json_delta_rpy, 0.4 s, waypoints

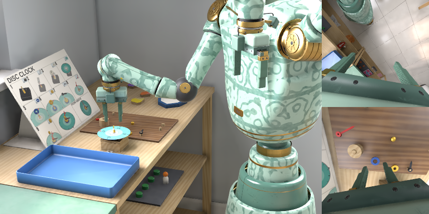R 498 -344 60, 0 0 -100, -90 44 0, 43. L 335 339 394, 0 0 -100, 0 100 0, 110. Base. Camera 1063 1480 825, -36 -86 -36, -92 40 -3

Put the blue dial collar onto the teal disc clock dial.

{"right": {"position": {"x": -0.1, "y": -4.5, "z": -38.8}}, "left": {"position": {"x": -0.1, "y": 0.0, "z": 0.0}}}
